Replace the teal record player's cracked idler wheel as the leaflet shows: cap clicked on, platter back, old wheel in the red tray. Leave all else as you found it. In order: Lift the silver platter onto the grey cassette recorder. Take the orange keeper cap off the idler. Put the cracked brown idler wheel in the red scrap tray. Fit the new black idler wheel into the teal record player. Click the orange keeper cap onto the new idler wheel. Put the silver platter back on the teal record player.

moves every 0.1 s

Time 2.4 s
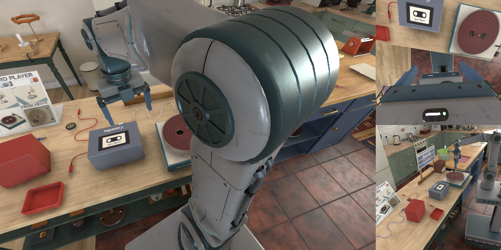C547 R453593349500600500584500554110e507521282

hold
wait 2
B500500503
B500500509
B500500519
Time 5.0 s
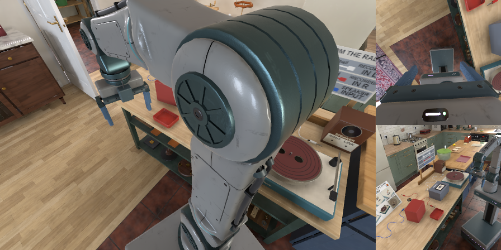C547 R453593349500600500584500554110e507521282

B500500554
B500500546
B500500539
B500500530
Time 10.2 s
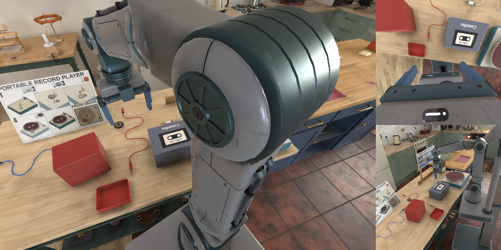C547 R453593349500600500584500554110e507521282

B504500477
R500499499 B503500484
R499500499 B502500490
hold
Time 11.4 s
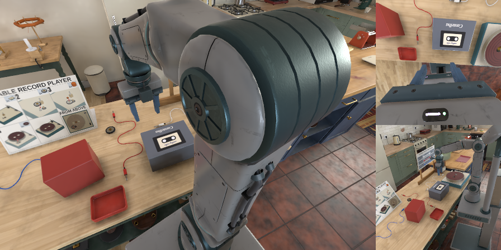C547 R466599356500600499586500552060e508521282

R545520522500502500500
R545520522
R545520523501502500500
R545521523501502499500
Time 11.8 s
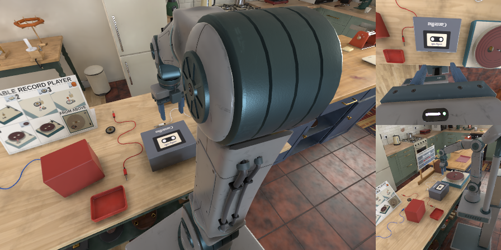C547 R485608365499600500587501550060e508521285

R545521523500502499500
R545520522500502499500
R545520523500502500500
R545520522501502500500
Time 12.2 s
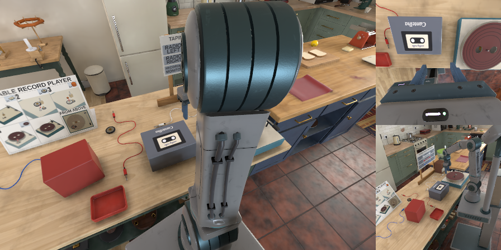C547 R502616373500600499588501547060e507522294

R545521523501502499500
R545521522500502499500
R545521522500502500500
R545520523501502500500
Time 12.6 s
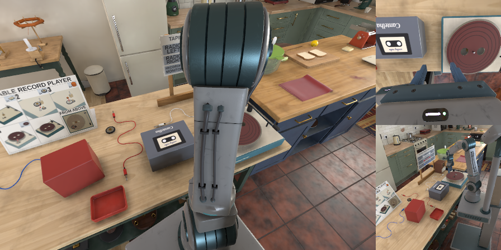C547 R524626384499600499590501545060e507525307

R545520522501502499500
R545520522500502499500
R544521522500502500500
R544521522501502500500
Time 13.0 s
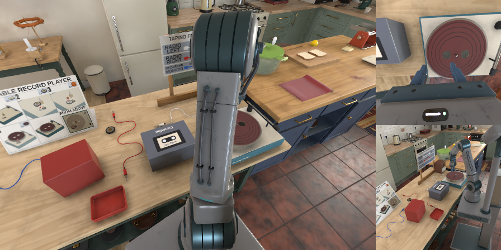C547 R543635393500600499591501542060e511531323

R542521521501502500500
R536520518500502500500
R528519514500502499500
R517515509
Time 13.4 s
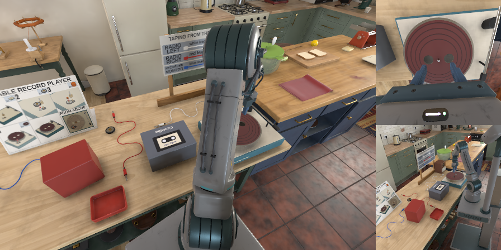C547 R556642400500600499592501540060e517538335

R508511504
R503506501
hold
hold
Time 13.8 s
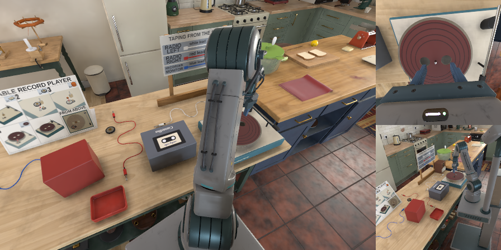C547 R558645401500600500592500539060e519540338

R499500500
hold
hold
hold
R499507498
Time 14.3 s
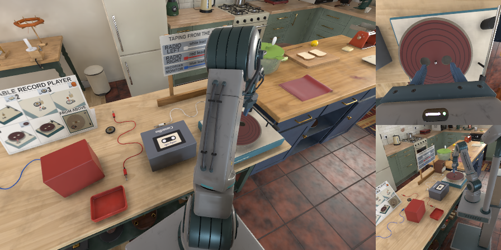C547 R558645401500600500592500539060e519540338

R497514496
R496520495
R496521495500501500500
R498520496
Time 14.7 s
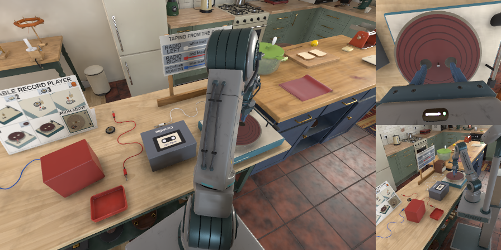C547 R557653399500600500592500539060e519542340

R499518498
R499518499
R500517500
R500515500
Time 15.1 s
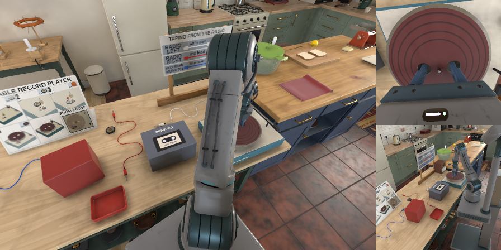C547 R556662399500600500592500539060e520545343

R500511500
R500505500
hold
hold
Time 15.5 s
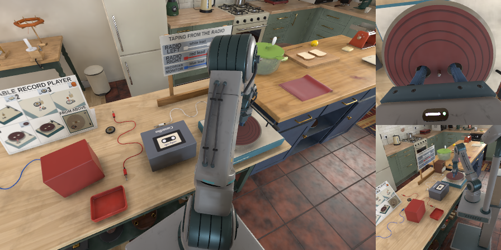C547 R556664399500600500592500539060e521546345

R500500500500500500460
R500500500500500500460
R500500500500500500460
R499500499500500500490
R499500499500500500490
R499500499500500501490
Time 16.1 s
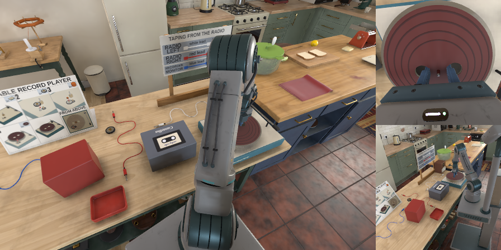C547 R557664399500600500592500539038e521546345

hold
R499500500500500500500
hold
hold
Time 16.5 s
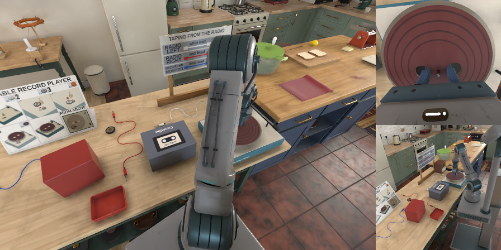C547 R557664399500600500592500539038e521546345

hold
R499493500
R499486500
R499478500
R499475500
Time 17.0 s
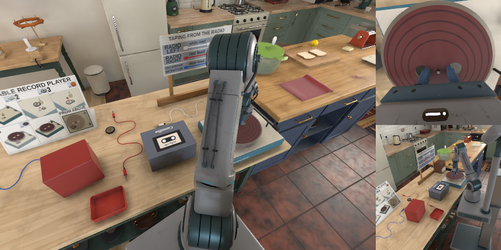C547 R556660398500600500592500538038e520544343

R499475500
R498472500
R494470499
R489471496
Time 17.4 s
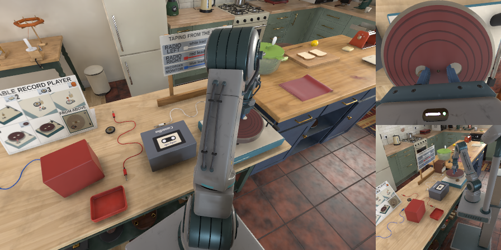C547 R555650398500600500592500538038e518540338

R475477493
R460481489
R450487487
R448492487
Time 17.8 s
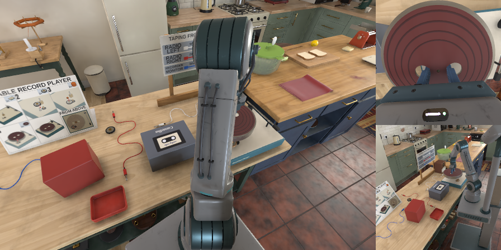C547 R541643394501600500592499538038e511534329

R448495487
R448496487
R448496486
R448496486
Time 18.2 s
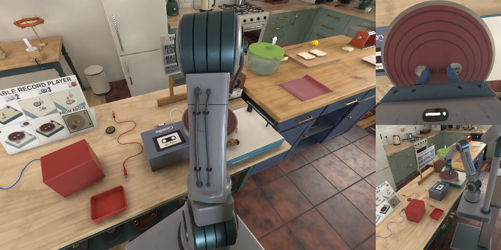C547 R518643389501600500592500538038e504530321

R448496486
R448497486
R448497486
R448497486
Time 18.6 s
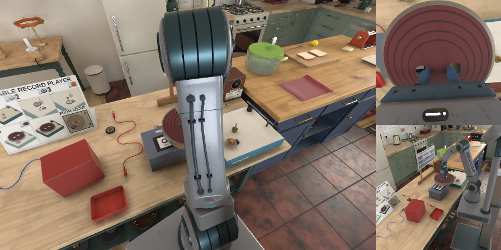C547 R496643383501600500592500538038e498528316

R450500487
R453504488
R463511490
R476514493
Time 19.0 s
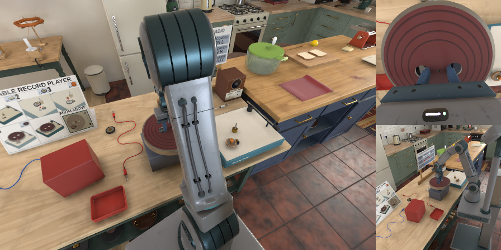C547 R477646379501600500592499538038e492529315

R489514496500500501500
R497512499
R501510500
R500507500
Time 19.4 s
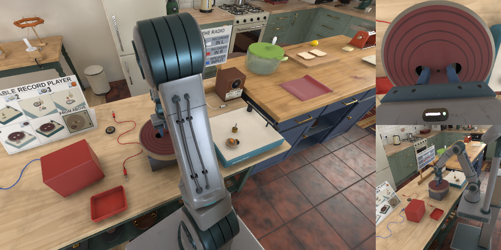C547 R474652378500600500592500538038e489531319

R500503499
hold
hold
R500499499
R500501500500500500522
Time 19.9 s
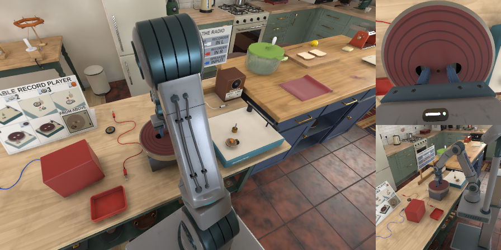C547 R474653378500600500592500538038e488531319

hold
hold
hold
hold
hold
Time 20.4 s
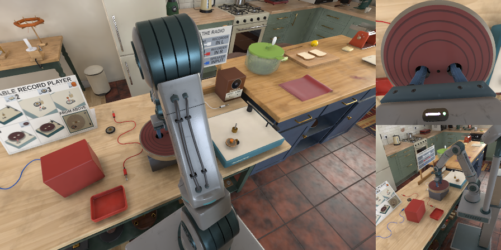C547 R474653378500600500592500538060e488531319

R500491500
R501481500
R503473500
R507470500500499500472
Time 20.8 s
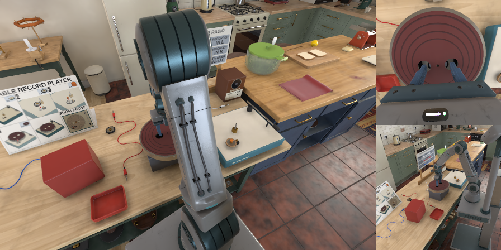C547 R474645378500600500592500539060e491529315

R519474500500497500500
R532480500500493500500
R538489500499488500500
R539497500499484500500
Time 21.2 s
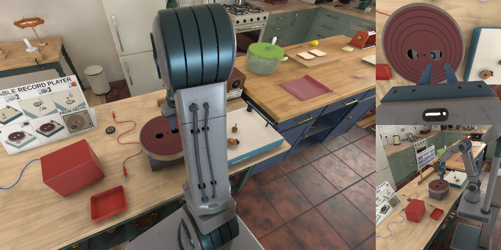C547 R485638378500600500588500548032e497526310

R543502500500483500500
R548505500500482500500
R551507499500482499500
R552508500500483499500
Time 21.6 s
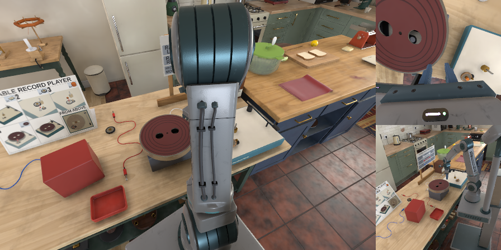C547 R508640378500600500570500571032e503526310

R552508500500483499500
R553508500500483500500
R551509500500482500500
R549510500500482499500e512505514
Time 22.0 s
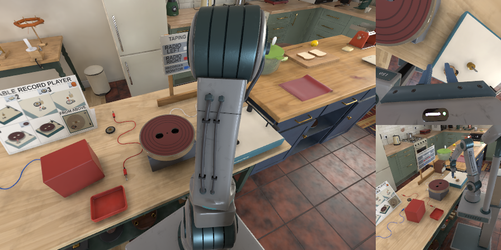C547 R530644378499600500550501587032e509527314

R544511500500482499500e511506514
R537512500500484500500e512506514
R531515499500489500500
R525517499
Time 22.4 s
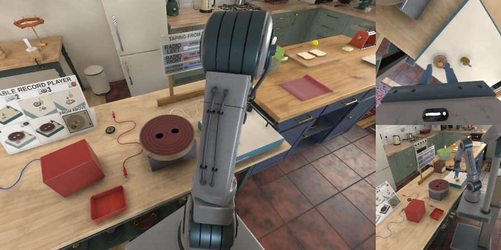C547 R545650377499600500532501595032e515530321

R515516500
R506512500
R501507500
hold
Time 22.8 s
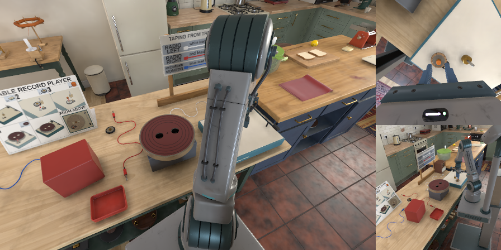C547 R548654377500600500532500595032e517532325

hold
hold
R500500500500499500500
hold
hold
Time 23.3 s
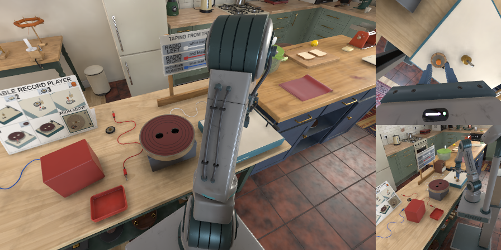C547 R548654377500600500531500595032e517532325

R500506500
R501513500
R501516500
R501515500
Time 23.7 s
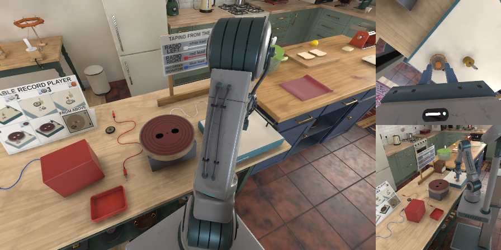C547 R548659377500600500531501595032e518534328

R500513499
R500511500
hold
hold
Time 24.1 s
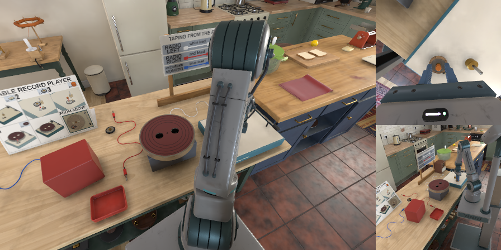C547 R548663377500600500531500595032e519536331

hold
R500500499500500500468
hold
R500500500
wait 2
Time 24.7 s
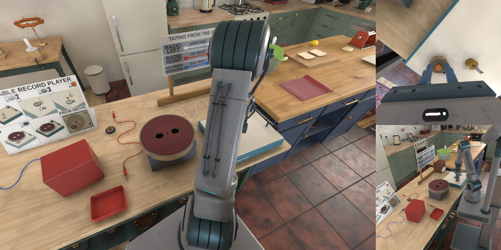C547 R548663377500600500531500595032e519536331

hold
hold
hold
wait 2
R499495500
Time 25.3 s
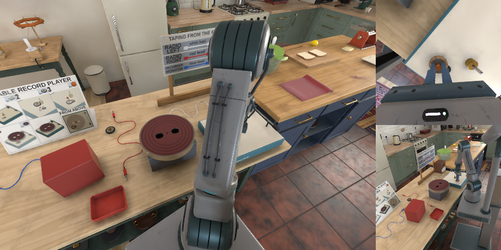C547 R548663377500600500531500595014e519536331

R500489499
R503484499
R508485498
R523492496
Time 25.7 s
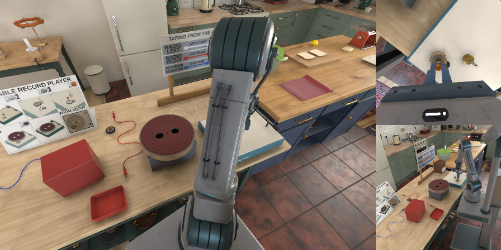C547 R551657377500600500531500595014e519533327

R538501493
R541512492
R534520493
R520521495
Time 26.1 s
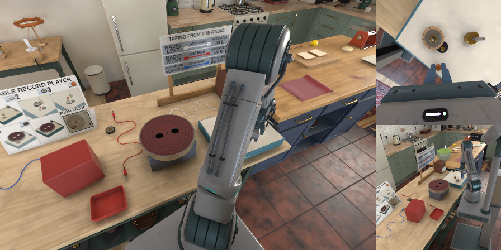C547 R565661374499600500531501595014e527537330

R509519498
R503515500
R500511500
hold
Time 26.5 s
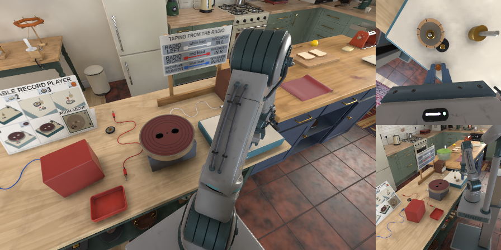C547 R567668373500600500531500595014e531540334

hold
R500501500
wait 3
R500500500500500499518
hold
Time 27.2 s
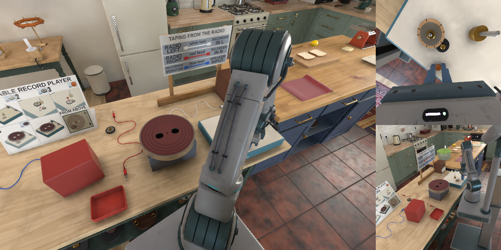C547 R567668373500600500531500595014e531540334

hold
hold
hold
hold
R500492500
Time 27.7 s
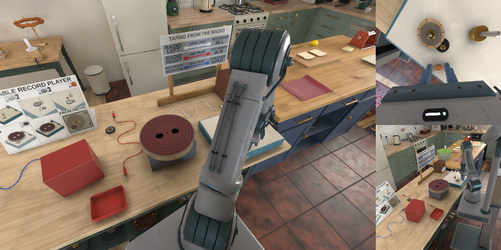C547 R567668373500600500531500595032e531540334

R499483500500500500534
R493474501
R484470503
R472473506
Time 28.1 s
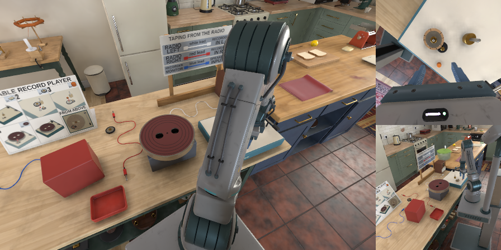C547 R563657374501600500531500595066e526535328

R462481508
R463496508
R471509506
R484517503500500501500
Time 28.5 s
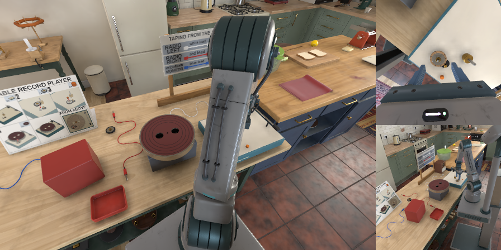C547 R550656377501600500531500595066e519533326

R494519502
R499519500
R500518500
R500515500
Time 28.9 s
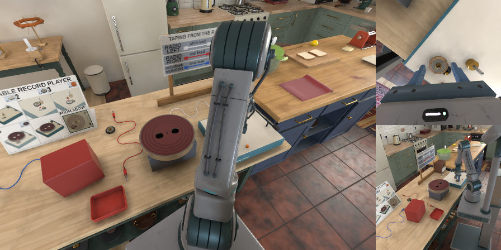C547 R548664377500600500531500595066e520536331

R500512500
R500506500
hold
R500500500
R500500500500500500460
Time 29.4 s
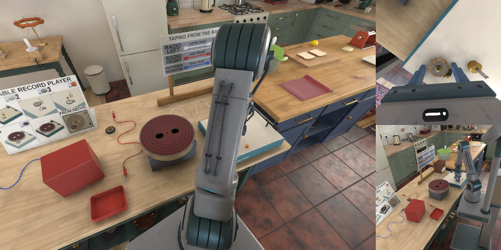C547 R548667377500600500531500595066e521537333

R500500500500500500460
R500500500500500500460
R500500499500500500490
R500500500500500500490
R500500500500500500490
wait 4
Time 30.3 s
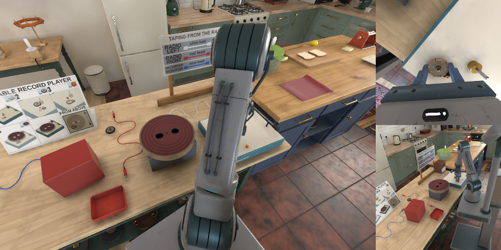C547 R548667377500600500531500595051e521537333

R500494500
R500488500
R500484499
R500483500
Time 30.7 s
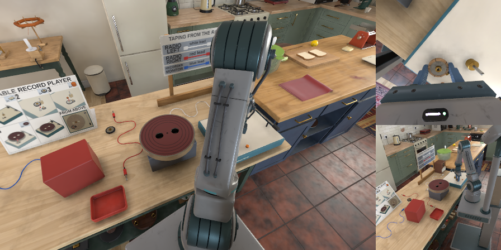C547 R548663377500600500531500595051e520535331

R499480499e491492488
R497475499
R491467496
R485460493500501500500
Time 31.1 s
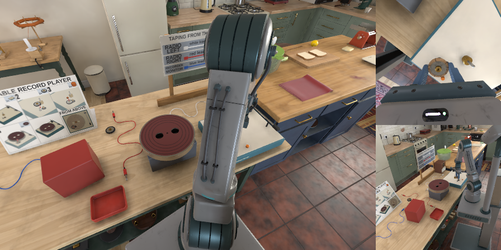C547 R547652376500600500531500595051e516531323

R473462487500502500500
R464469482500503500500
R457479480499504500500
R454487478499505501500
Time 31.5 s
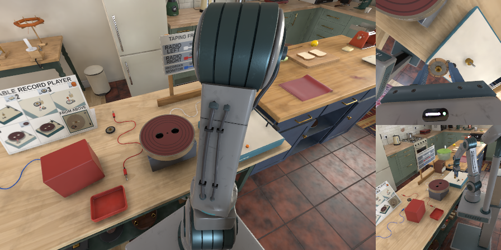C547 R532639370500600500535500594051e511524306

R452495477500505501500
R452500477500505500500
R452502477500505500500
R451503477500505501500
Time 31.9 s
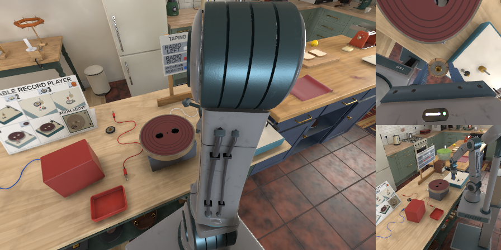C547 R514638361501600500541499591051e508522294

R451503477500504501500
R452504477499504501500
R452504477499504501500
R452504477500505501500
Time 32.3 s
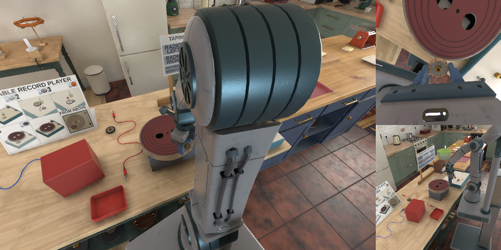C547 R494639352500600500547500588051e507521288

R452504476500505501500
R451504477500504501500
R451504477499504501500
R451503477499504501500
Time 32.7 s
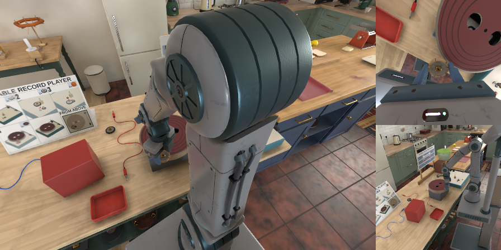C547 R471641340500600500554499584051e505521287

R451503477499504501500
R451504477500505501500
R451505477500505500500
R451505477499504500500
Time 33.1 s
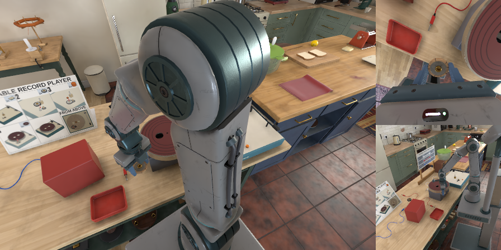C547 R453643332500600501559499581051e498522291

R452508477499505501500
R453512478500505501500
R455518478500505501500
R457524480499505501500
